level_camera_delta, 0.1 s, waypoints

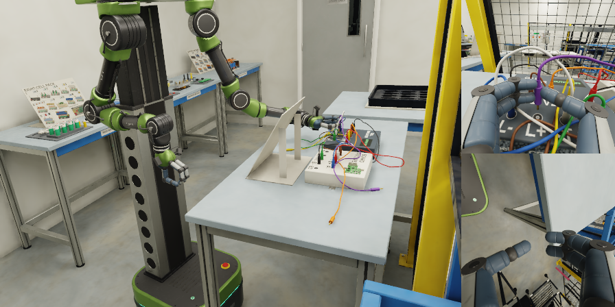R -229 589 1227, 45 84 -31, 69 -55 -47, 20, tips 0 -19 129, 12 18 130, -12 18 131. L 491 536 1681, 93 3 -36, -36 5 -93, 5, tips 0 12 128, 12 -10 130, -12 -11 131. Base. Camera 1505, -3 36 93, 100 7 0

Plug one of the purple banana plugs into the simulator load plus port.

R500500500500500500501t500500500i500501500m500499500 L500500500500501500495t500496498i500504498m500504498 B500500500
